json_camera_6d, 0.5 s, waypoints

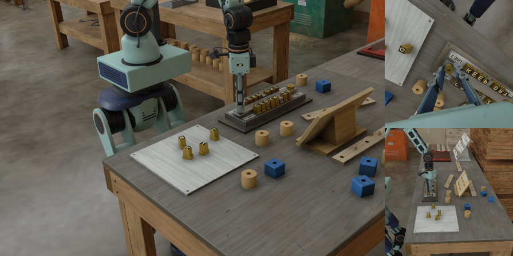R 155 -79 1483, 7 88 47, 4 -47 88, 28. Base. Camera 704, -7 -88 -47
{"arm": {"position": [0.155, -0.079, 1.483], "rotation": [-0.997, 0.040, 0.071, 0.044, -0.470, 0.881], "gripper": 0.028}, "base": [0.000, 0.000, 0.000]}

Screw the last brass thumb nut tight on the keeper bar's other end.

{"arm": {"position": [0.154, -0.078, 1.482], "rotation": [-0.966, 0.176, -0.189, -0.249, -0.438, 0.864], "gripper": 0.038}, "base": [0.000, 0.000, 0.000]}
